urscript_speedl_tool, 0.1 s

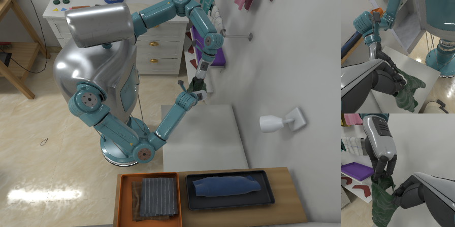R 188 771 583, -12 79 60, 98 0 20, 0, tips 16 41 125, 23 52 126, 4 48 125. L 200 727 657, 1 96 29, 22 -28 93, 0, tips 15 -45 124, 25 -50 126, 4 -48 126. Base. Camera 1079, 7 86 51, 100 -8 0

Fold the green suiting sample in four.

speedl(in_tool([0.016, 0.009, -0.006, 0.04, -0.08, 0.00]), a=5) # right
rq_move(255) # right
set_thumb([0.000, 0.000, 0.000]) # right
set_index([0.000, 0.000, 0.000]) # right
set_middle([0.000, 0.000, 0.000]) # right
speedl(in_tool([0.002, 0.003, 0.008, 0.09, 0.32, -0.53]), a=5) # left
rq_move(255) # left
set_thumb([0.000, 0.000, 0.000]) # left
set_index([0.000, 0.000, 0.000]) # left
set_middle([0.000, 0.000, 0.000]) # left
set_base([0.000, 0.000, 0.00])
